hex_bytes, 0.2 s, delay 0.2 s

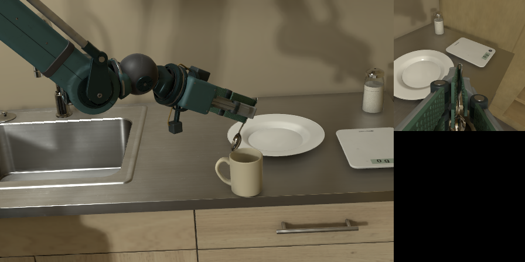R 77 577 1309, 74 50 45, 54 -3 -84, 7. Camera 784, -3 43 90, 100 6 0

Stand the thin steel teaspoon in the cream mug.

8098098047F68207F1FFA
